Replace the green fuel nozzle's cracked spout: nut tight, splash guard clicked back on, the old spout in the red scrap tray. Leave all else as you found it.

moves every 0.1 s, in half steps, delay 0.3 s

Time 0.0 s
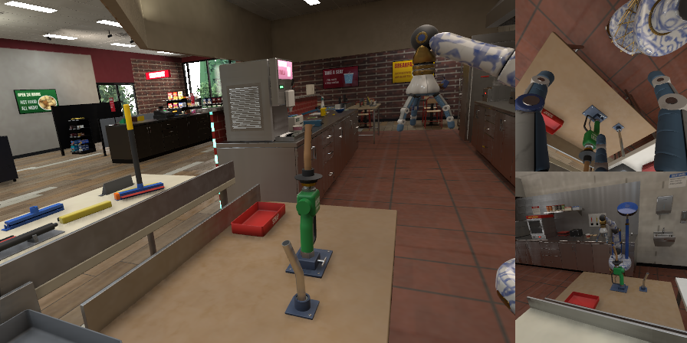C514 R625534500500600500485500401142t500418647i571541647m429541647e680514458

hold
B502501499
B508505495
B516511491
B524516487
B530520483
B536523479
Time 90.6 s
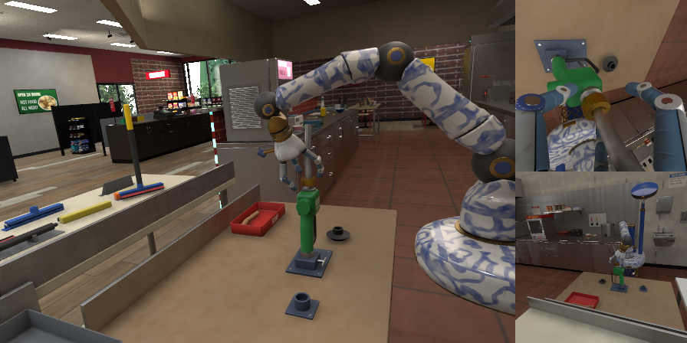C514 R530564483536588530568453556076t500454647i540523647m460523647e586488455

R509500491497446500500t500505500
R510498493498446501500t500508498i487493497m513493497
R510498493498448501500t500502500i499499500m502500500
R511498492498448501500m499501500e549472489
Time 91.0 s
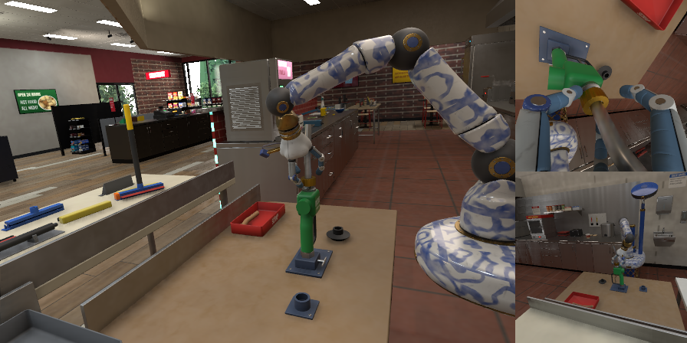C514 R531563482522589540542455579062t500461647i533519647m466519647e594481452

R510500493498446501500
R508500494497448500500
R508500494497454500500
R506506498498466501500
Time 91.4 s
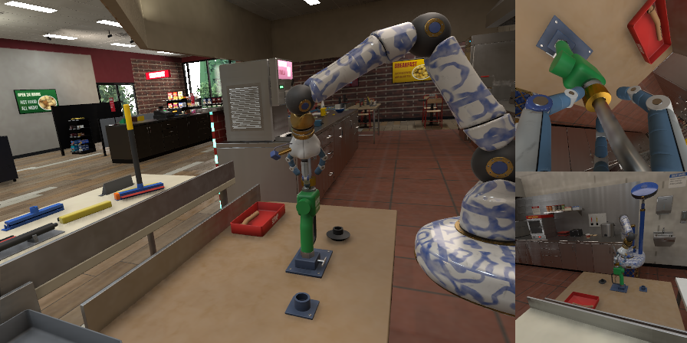C514 R533563481504589545508455589056t500463647i531518647m469518646e605474449

R504510499498478501500
R502514503500488500500
R501516504500496500500
R498512504
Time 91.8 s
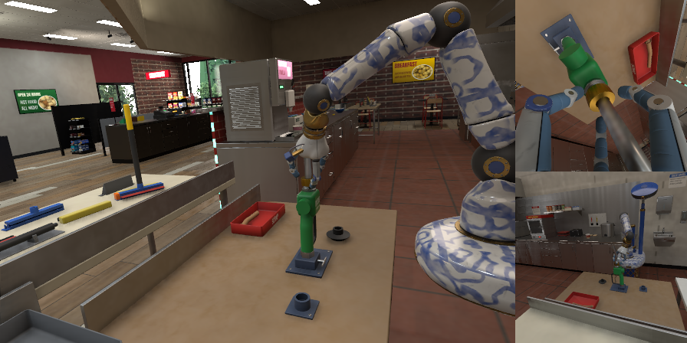C514 R534564480493590544486456589058t500463647i532518647m468518646e610472447

R498504501
hold
hold
Rt500505500i495498500m504498500
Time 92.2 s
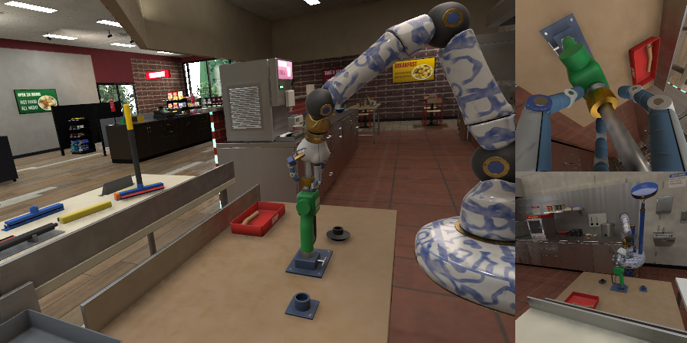C514 R533567480492590543483456588058t500463647i532518647m468518646e610472447

hold
Rt500505500i495497500m504498500
Rt500505500i495497500m504498500
Rt500505500i495497500m504498500
Rt500505500i495497500m504498500
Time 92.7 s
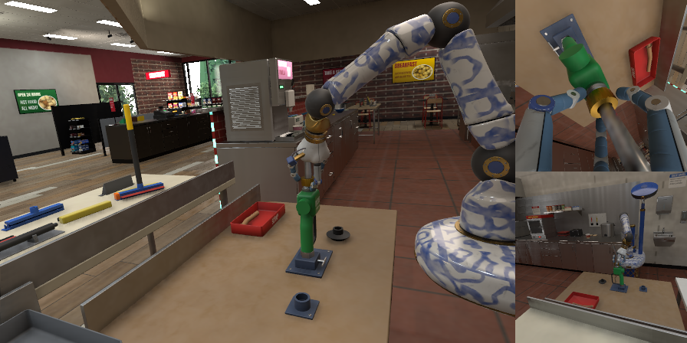C514 R534566480492590543483456588049t500468647i528516647m472516646e610472447

Rt500499500i500500499m504498500
Rt500508497i489494496m509495497
Rt500524489i471483483m527484485
Rt500536480i457475468m540477470
Rt500538477i455474462m542475464
hold
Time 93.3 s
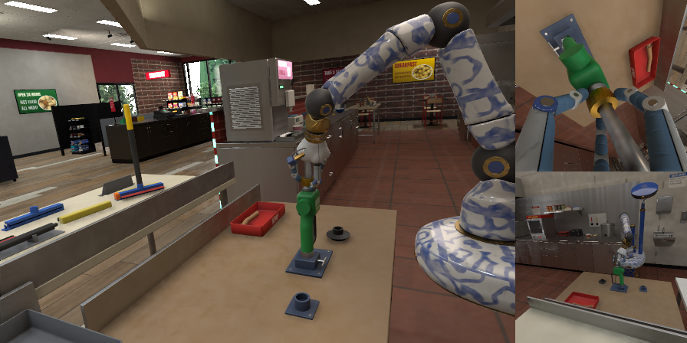C514 R534566480492590543483456588041t500471646i525514647m476514646e610472447

Rt500535479i455475462
Rm543480466
hold
R500498503501504502500
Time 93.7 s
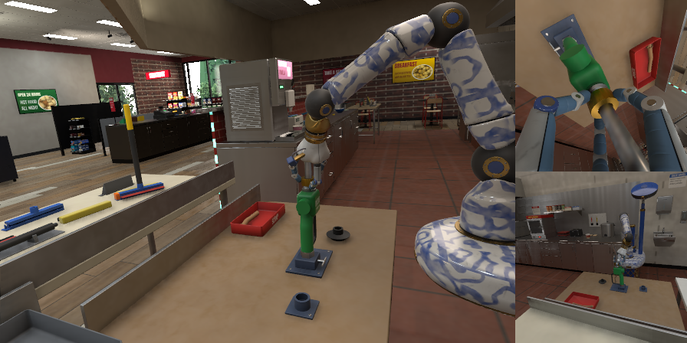C514 R534567480492590542482457588037t500475645i524514646m476511645e610472447

R498498501501512502500
R498498501503524500500
R497498502503536500500
R496496501503544500500
R495498504503550500500t500534480i453477462m542480466
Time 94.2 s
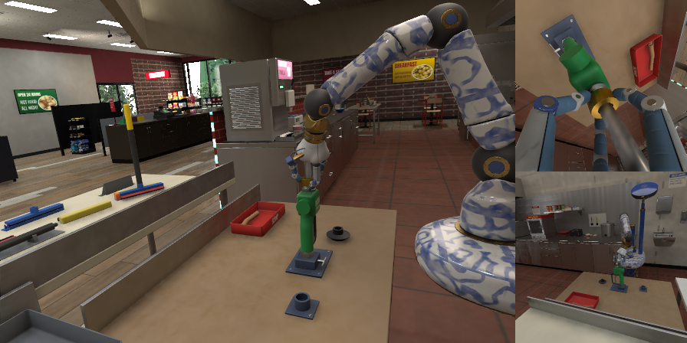C514 R534567480494590543488457589037t500475645i525513646m477512645e610472447

R495498504503552500500
R494498505503552500500e461524518
R494498505503550500500t500533481i451480462
R493498508503552500500
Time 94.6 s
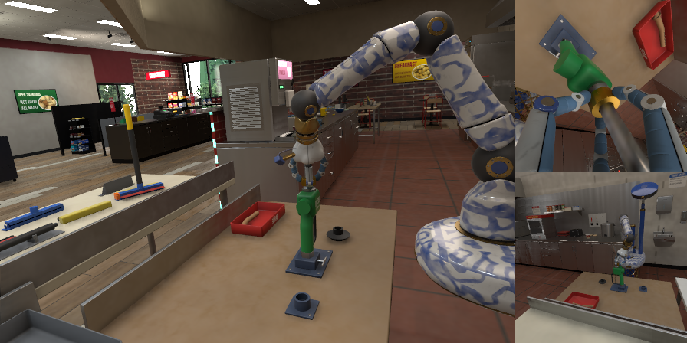C514 R534567480508590542516457589037t500475644i527511646m478512645e603475449

R496498508502552499500i449483461m541477465
R500498507502550499500t500530483i450486462m542473461
R500500507503544498500t500529484i449488463m541470460
R503498508503534498500i449492465m540467459
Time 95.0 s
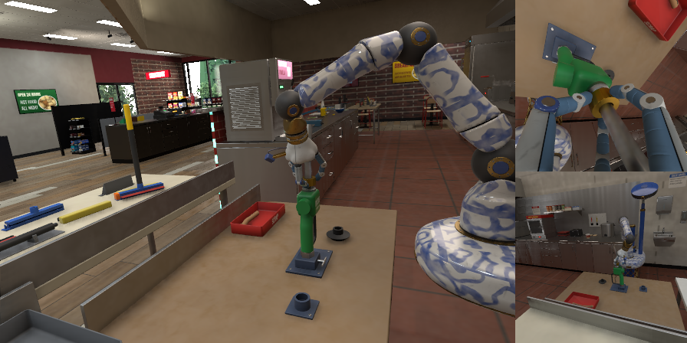C514 R533566480524591535550458576036t500478643i527505645m479519647e594481453

R503498508503522498500i449494466m538465461
Rt501528485i448495465m537464461
Rt501527485i447496465m536463460
Rt501527486i447497465m536462460
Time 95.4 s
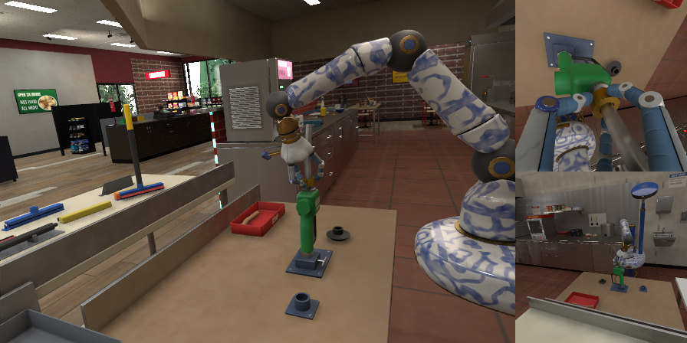C514 R532566480530591529565458563036t500479643i527502644m481522647e591483454

Rt501527486i446498465
R505500506502510496500t501527486i446499464m536462459
R505500506502520496500t501527486i446500464m536462459
R503500508502528496500
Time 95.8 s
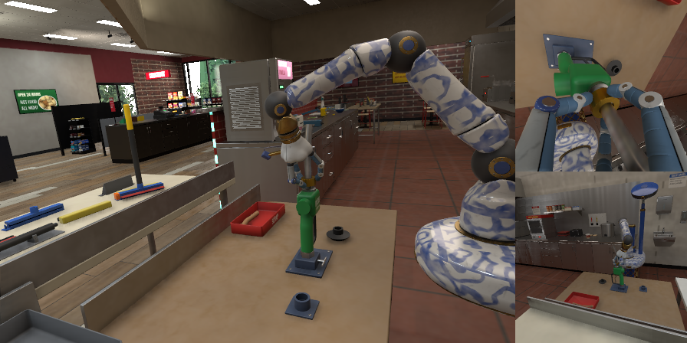C514 R532566480530591529566458563036t500478643i527503644m480521647e590484454

R505500506504530495500t501527486i446500465m536462459
R506500505504524495500t501527485m538463458
Rt501527486
Rt501528486i447499465
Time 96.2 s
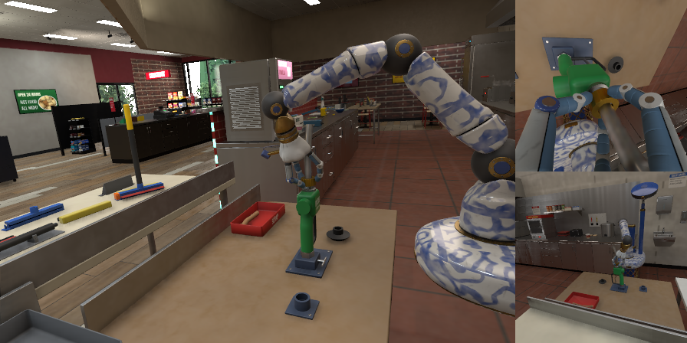C514 R532566480534591524574458553035t500478643i525504644m477518647e588486455

Rt501528486
Rt501528486m538463457
Rt501515494i464493480m525477482
R507498502t500500499i499500500m501500500
R507496502t500499500i501500500m500501500
R506494501t500499500i501502500m499501500
R498484497i500503500m498501500
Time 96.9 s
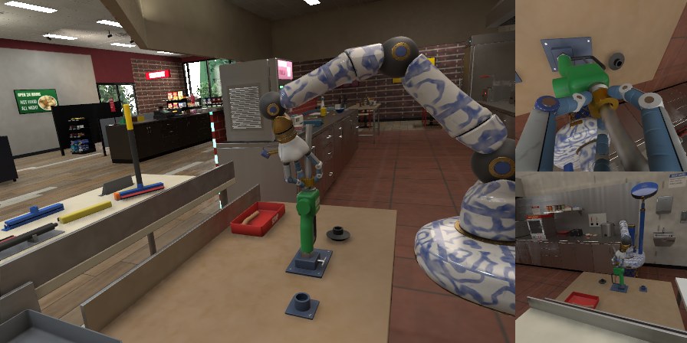C514 R532566480535591523576458550036t500477644i525504644m476517647e587486455

R486468491t500500499i500503500m498501500
R470466470500502500500t500491501i506508501m492503500
R455480441t500488502i507511501m491503499e469520485
R478500422500500503500t500489502i505511501m493502499e489502481
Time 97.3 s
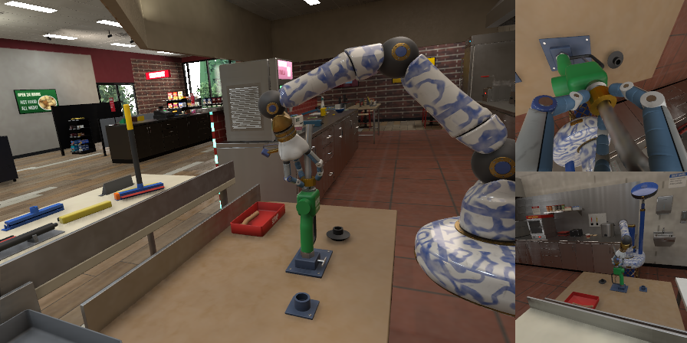C514 R532564480537590523576456548042t500474644i529505645m474518648e586487454

R532518415498500504500i502508501m496500499
R584528429t500497501
R611536456498502504500
R620544484495502504500
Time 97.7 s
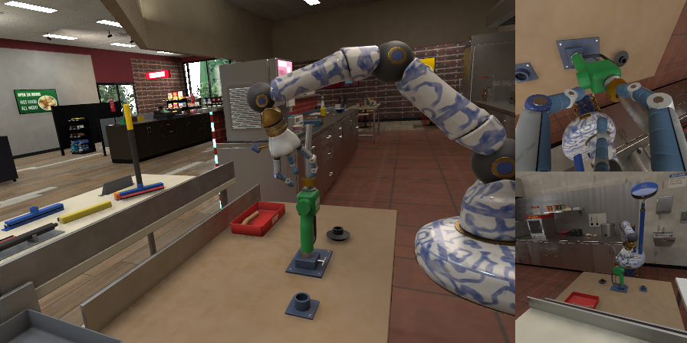C514 R526561467536591523577458548061t500462646i534516646m466521647e586486450

R623548509495502504500i500501500
R617554531
R607558551497502502500
R590564568
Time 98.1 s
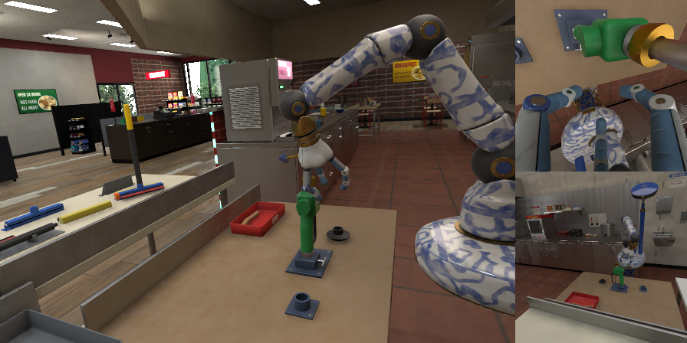C514 R547568459534592522578460548064t500460647i534519647m465520647e599476446

R573568583e512504533
R550570595498500501500e492516553
R526570603e474526566
R501570606500500503500
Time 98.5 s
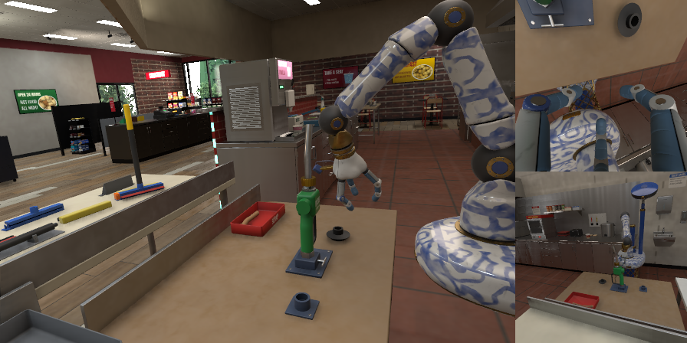C514 R571583471532593520579463548064t500460647i534520647m465520647e611472447

R476570607500500503500
R454568603501500504500
R438564595
R437554576
